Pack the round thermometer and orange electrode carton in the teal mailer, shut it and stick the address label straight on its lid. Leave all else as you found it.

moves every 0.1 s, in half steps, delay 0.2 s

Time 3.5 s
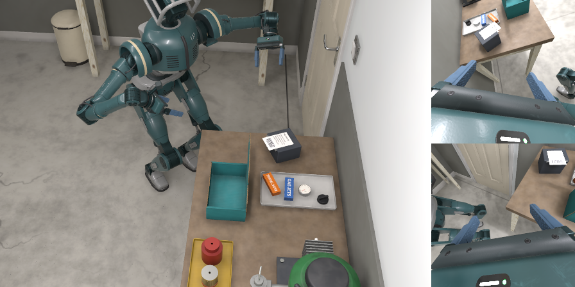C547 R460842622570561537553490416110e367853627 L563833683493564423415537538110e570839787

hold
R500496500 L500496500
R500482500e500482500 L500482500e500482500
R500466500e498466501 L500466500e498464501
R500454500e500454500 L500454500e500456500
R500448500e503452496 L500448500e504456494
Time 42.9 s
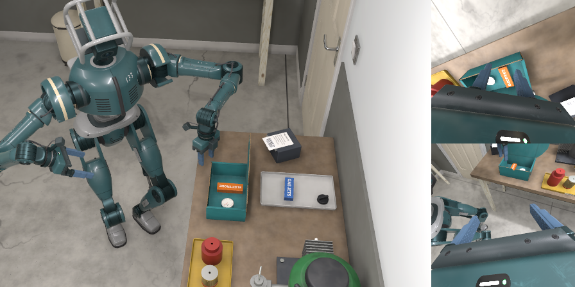C547 R396819516572561534550490414110e301831528 L496854561499600494557506582049e518804635

B522462568
B522461570
B522462569
B522462568
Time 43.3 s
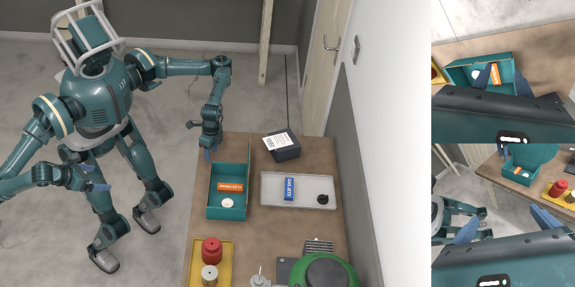C547 R409819504564561547565490424110e316831495 L499854566500600494541506591049e506804645

B522462568
B521463567
B521464566
B520464564
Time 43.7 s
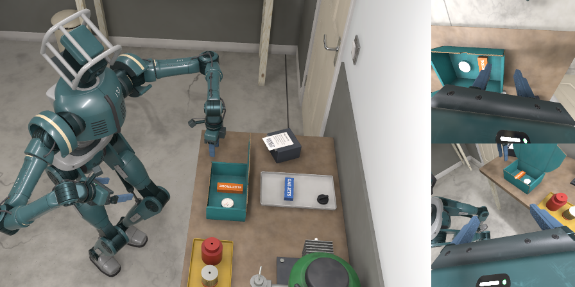C547 R429819493552561560580490441110e337831466 L503854574502600494519506598049e493804651

B519466561
B518468557
B518469555
B516471552
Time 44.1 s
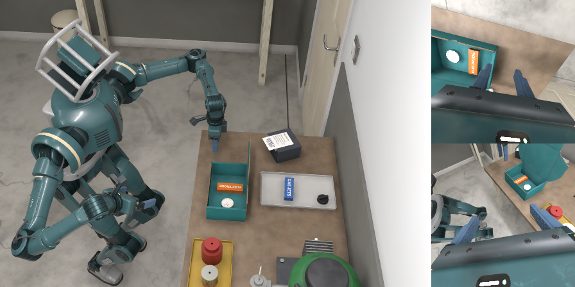C547 R446819487540561568589490456110e361831444 L504854581503600494501506600049e480804654

B515473549
B513475544
B512477540
B511480536
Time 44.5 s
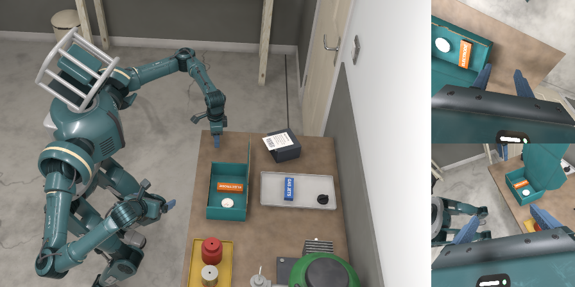C547 R458819485531561573594490468110e383831430 L504854585503600494488506599049e470804655

B509483531
B508485526
B506488521
B505491516
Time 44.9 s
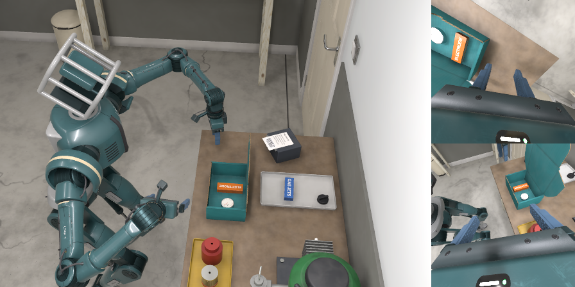C547 R469819485524561576597490478110e398831422 L504854589504600495478506597049e463804655

B503494511
B501497505
hold
hold
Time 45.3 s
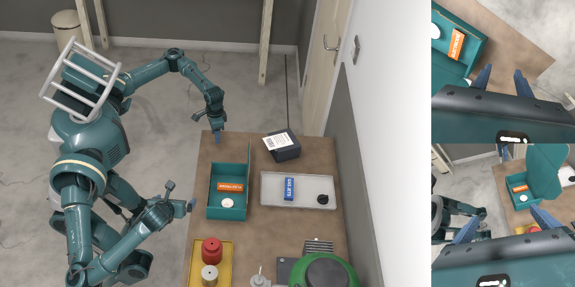C547 R472819485522561577598490481110e404831420 L503854590504600495475506597049e460804655

hold
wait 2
R499496503502500499500
R501490511506498499500e502496499
R502480519512496497500e504498500
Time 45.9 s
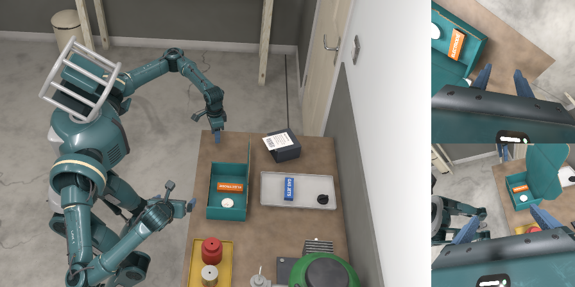C547 R471819485522560577598489481110e404831420 L503854590504600495475506597049e460804655

R504470527517494494500e507498501
R502460537524492495500e509496500
R503446543531492494500e511492499
R505434544537492494500e513494500
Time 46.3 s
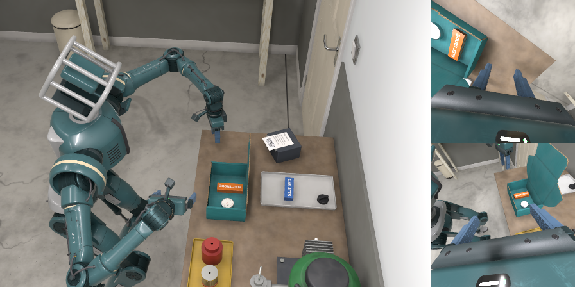C547 R472814490520552583598489483110e405830420 L503854590504600495475506597049e460804655

R506422546543494493500e514494502
R507414543547494496500e513492500
R509402538552496498500e516488501
R518396529554500501500e518486500
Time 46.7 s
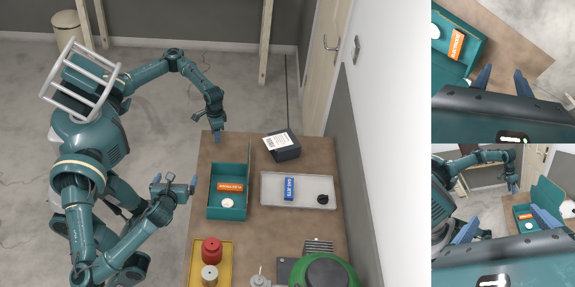C547 R473797501517521596598489485110e409828420 L503854590504600495475506597049e460804655

R526392519556504507500e518486500
R537390507560508514500e518482500
R551392496561512522500e521482501
R567404482560518529500e521482503
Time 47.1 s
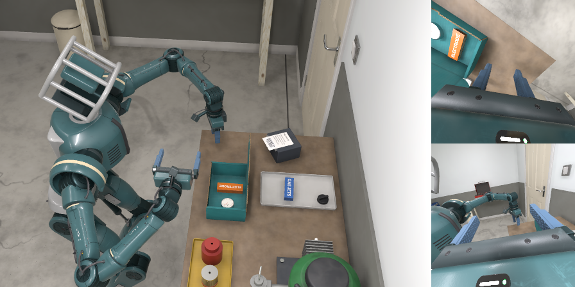C547 R477777505518486597598498482110e413825421 L503854590504600495475506597049e460804655

R581416471557520537500e521480503
R594436465554522545500e521476503
R604464462548526550500e522476505
R612492461541528558500e522472505
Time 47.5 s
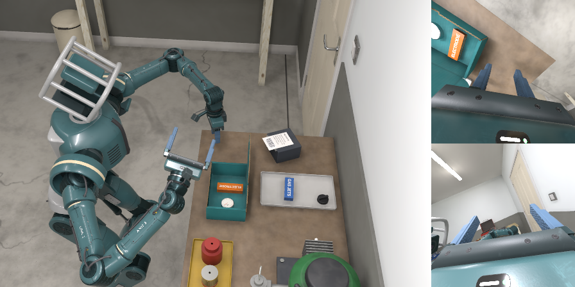C547 R492757501537453580592530475110e418820421 L503854590504600495475506597049e460804655

R611520463535528565500e520470504
R604550467526528570500e518466505
R593576472519526573500e515464504
R574598478512524576500e516464506
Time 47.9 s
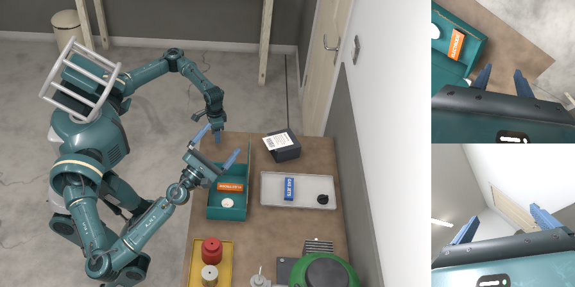C547 R515757492571457555564573474110e422813423 L503854590504600495475506597049e460803655

R553612482506522579500
R529618486499518578500
R506624489495514578500e507464506
R485618492493510574500e508460507
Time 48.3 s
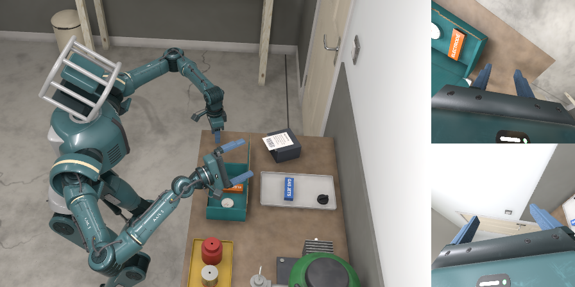C547 R530778488592501539510596475110e425806424 L503854590504600495475506597049e460803655

R473594495501512572500e511462508
R469556506519516568500e518460514
R475516518536522563500e528460522
R482488524541526554500e532464527
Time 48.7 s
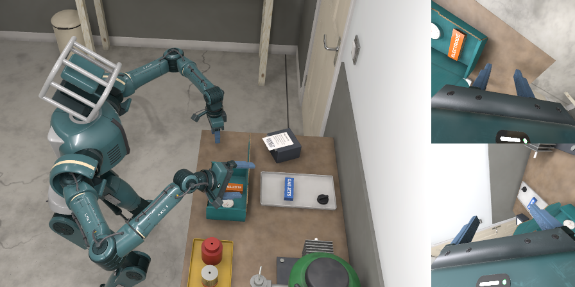C547 R526800487581549532456587477110e427797425 L503853590504600495475506597049e460803655

R486474527538528544500e527466525
R484472527533524537500e521472521
R483474526529520533500e518474520
R484478523523518529500
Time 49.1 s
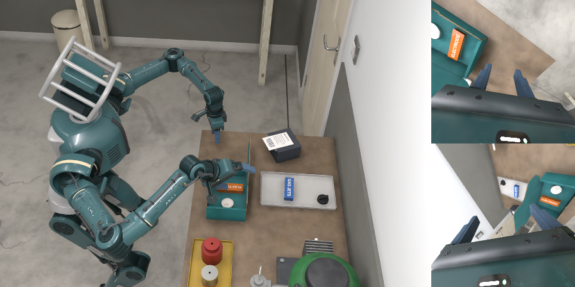C547 R523798492566567535426566511110e433790431 L503854590504600495475506597049e460804655

R486482518517514523500
R487484515513510518500
R492488511509508514500
R496494506505504506500
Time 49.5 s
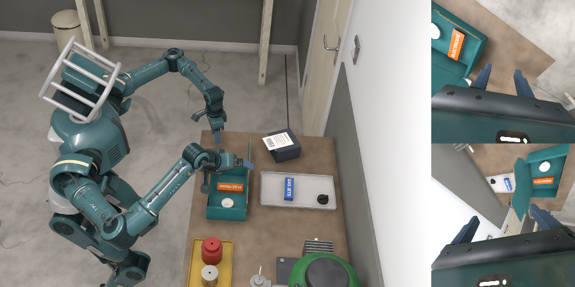C547 R519793496556573540417547530110e436786434 L503854590504600495475506597049e460804655

R499498503
R498500501500500500500
hold
hold
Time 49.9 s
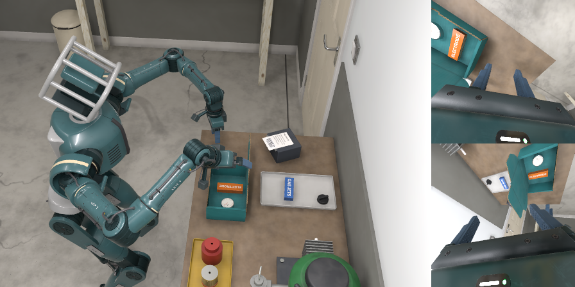C547 R518792498553574541416542534110e436786434 L503854590504600495475506597049e460804655

R509516500497498504460 L511494504498506501497
R521534501495496509460 L522490505496514500500
R530552503493494519460e531498528 L527488505493522499497
R533564504488490526460 L523488502490528498500
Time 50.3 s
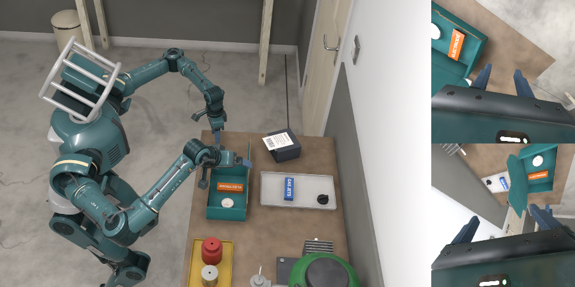C547 R520795498551577540414540532099e438786436 L505853591504600493480507598046e460804655

R533566504487488528460 L521488503488532497497
R531570505486486531460 L520490504488534497500
R529570506486486531460 L520490504488534497497
R528570507488488530460 L519490502487536495500
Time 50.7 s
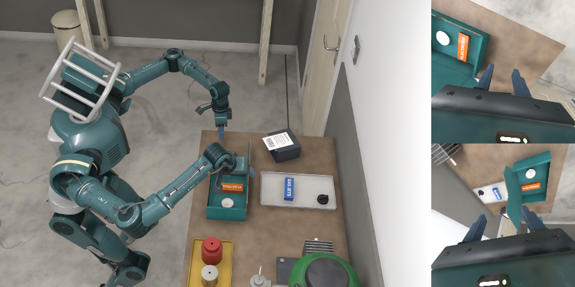C547 R526807499533587537406526523067e449787446 L510850591503599485500515599040e460805656

R522572509489488529500 L521490501487534495497
R518572509490488527500 L521488501488534493500
R511560510493492519500 L521488503488534493497
R504542509 L520490504488534493500
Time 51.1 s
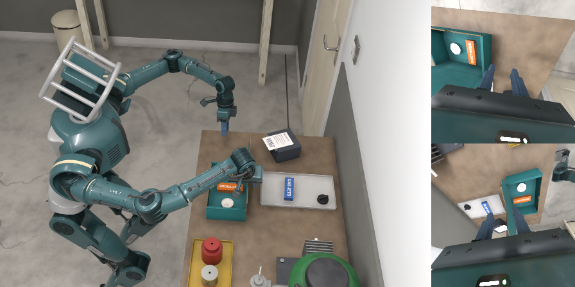C547 R531823500508595531401505511031e459791463 L514848592501597475526524594034e459806656

R501524506 L519488502487534491497
L519488502486532489500e503500501
L519490502486532489497
L521490503488532488500
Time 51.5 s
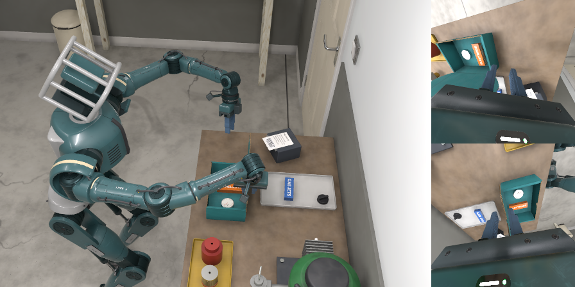C547 R532831502502596529400499509023e461794465 L519845592500593464553530579028e460807656

L521490501488532488497
L521490503487532486500
L521488501486530484500
L521490501487530486500
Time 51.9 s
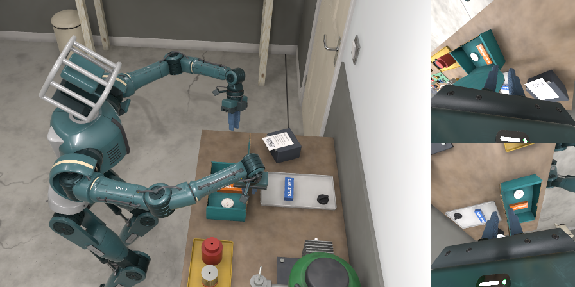C547 R532831502502596529400499509023e461794465 L524843593499589455573532561022e461808654

L521490503486530484500
L521490503486530484500
L521490501485530483500
L521490501485530483500
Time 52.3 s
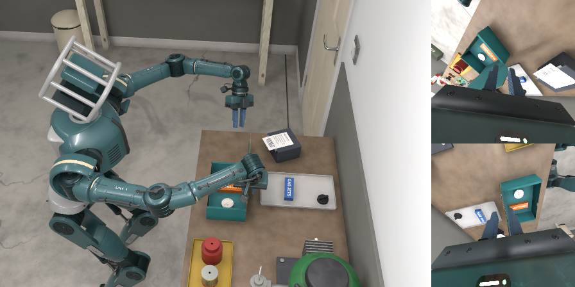C547 R532831502502596529400499509023e461794465 L528841593498585448586528543022e462810652

L521492503485528483500
L521492501484528481500
L522492501485526478500
L522492499485526478500
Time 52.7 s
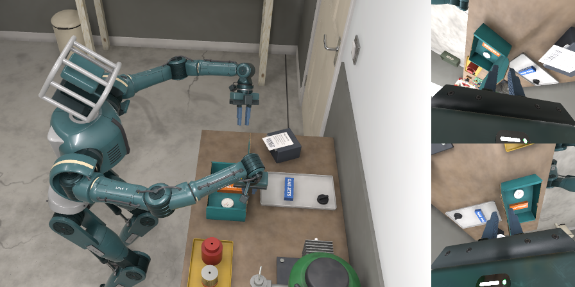C547 R532831502502596529400500509023e461794465 L532839594496579439596520520022e465811649

L521498492486526480500
L519508484486524480500
L511518477491516486500
L504522476497506493500e504508494
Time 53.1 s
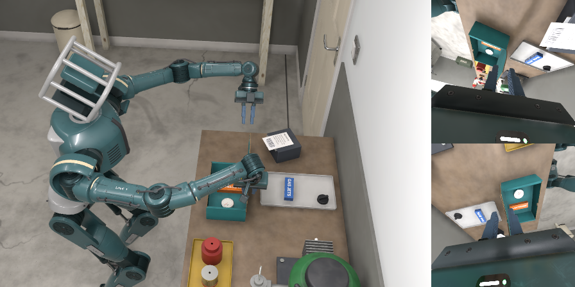C547 R532831502502596529400500509023e461794465 L537838593495573431600506499022e467813644

L501514484e498504501
L499506494
L500502500500500500500
hold
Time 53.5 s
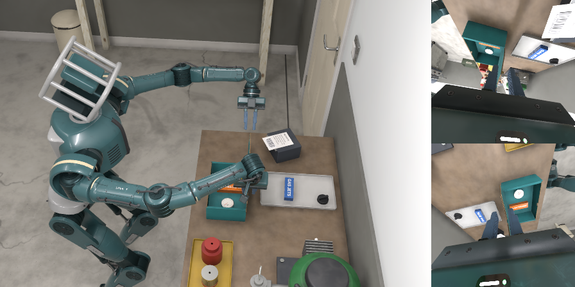C547 R532831502502596529400499509023e461794465 L538841589495571430600500494022e468814643

hold
R499518503500500500497e497502495 L498510481500502500497
R497536508500498500500 L498522463500504500500
R497552512 L497538451500504500500
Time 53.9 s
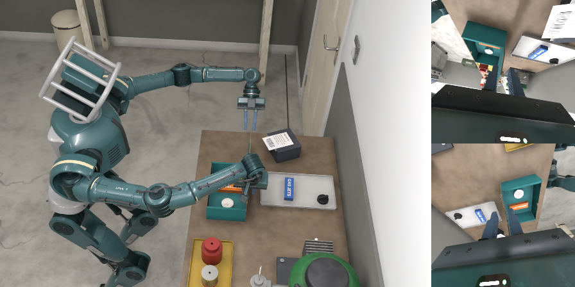C547 R532832502502596529400500509020e461794465 L538842588495571429600500493019e468815642

R499558516 L497546451
R501548515 L496542458
R501532511 L498528472
R500516504 L498514486
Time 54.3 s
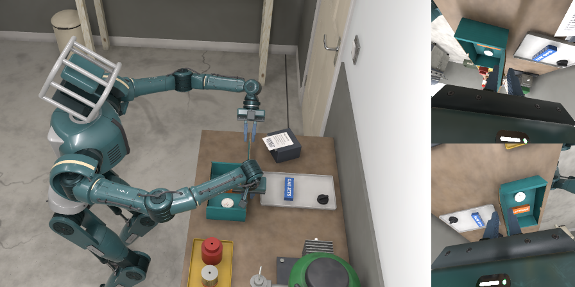C547 R532844506502596529400499508020e461799464 L537851577494571430600500492019e469819639

hold
R500500500 L500500500
R500500500502500499495 L500500500499500498495
hold
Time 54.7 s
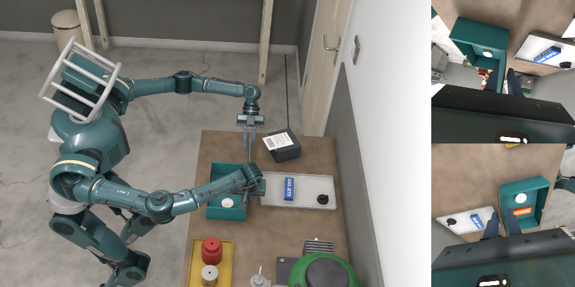C547 R532846506502596529400500508020e461800464 L537853576494571430600500492019e469821638

L500500500500500500495
R500500500500500500495
L500500500500500500497
R500500500500500500497
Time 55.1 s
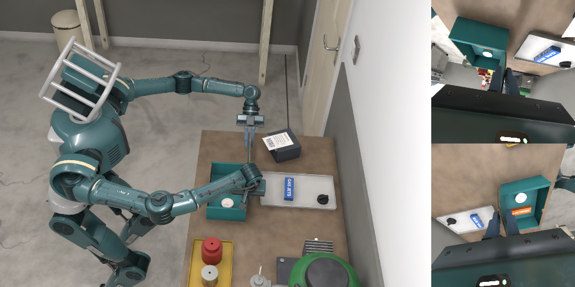C547 R532846506502595530400500508009e461801463 L537853576494571429600500492010e469821638

L500500500500500500497
R500500500500500500497
hold
hold
